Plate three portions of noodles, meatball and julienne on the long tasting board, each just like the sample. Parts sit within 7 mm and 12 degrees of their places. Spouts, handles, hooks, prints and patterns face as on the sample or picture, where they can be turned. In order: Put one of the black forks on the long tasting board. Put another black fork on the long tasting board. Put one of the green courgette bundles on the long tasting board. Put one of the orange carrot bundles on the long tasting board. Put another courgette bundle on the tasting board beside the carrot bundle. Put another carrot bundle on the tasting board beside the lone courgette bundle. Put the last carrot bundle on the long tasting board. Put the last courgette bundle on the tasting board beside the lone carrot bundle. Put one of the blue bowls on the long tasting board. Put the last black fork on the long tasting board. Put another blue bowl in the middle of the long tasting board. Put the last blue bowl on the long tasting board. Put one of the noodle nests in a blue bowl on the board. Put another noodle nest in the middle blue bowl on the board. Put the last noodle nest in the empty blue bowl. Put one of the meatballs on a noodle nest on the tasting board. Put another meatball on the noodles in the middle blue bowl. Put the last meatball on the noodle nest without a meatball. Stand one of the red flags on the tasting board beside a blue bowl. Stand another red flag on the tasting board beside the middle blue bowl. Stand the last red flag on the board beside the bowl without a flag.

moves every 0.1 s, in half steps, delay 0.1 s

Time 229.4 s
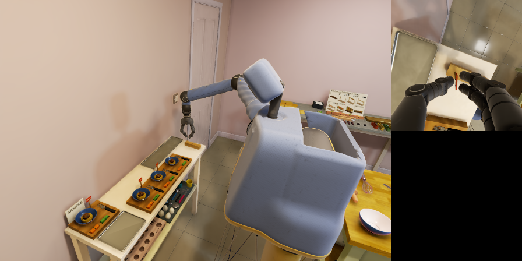C527 R494723662508600499599492488007t500485676i515514678m485514678e585596639

Rt500504500i500496500m500496500
Rt500504500i500496500m500495500
Rt500499500i500496500m500495500
Rt500503499i500498499m500498499
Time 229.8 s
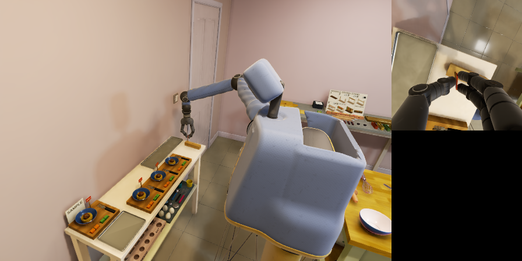C527 R494722662508600499599492488000t500488677i515510678m485510678e585596639

Rt500509496i500495497m500495497
Rt500515493i500491496m500492496
Rt500515493i500490495m500490495
Ri500489496
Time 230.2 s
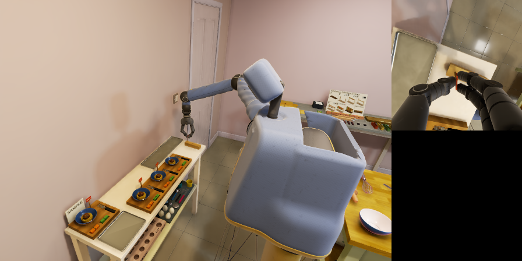C527 R494723662508600499599492488000t500489676i515509677m485510678e585596639

hold
Rm500490496
hold
R501486497
